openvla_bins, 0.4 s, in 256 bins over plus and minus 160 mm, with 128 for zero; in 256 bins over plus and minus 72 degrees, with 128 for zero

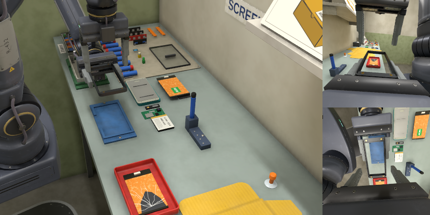R -138 -112 896, -2 82 57, 93 -20 31, 85. L -150 -74 955, 37 54 -76, -93 21 -31, 74. Base. Camera 640, 1 -82 -58

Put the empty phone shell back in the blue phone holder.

128 136 133 128 128 128 198 128 128 128 128 128 128 148 128 128 128
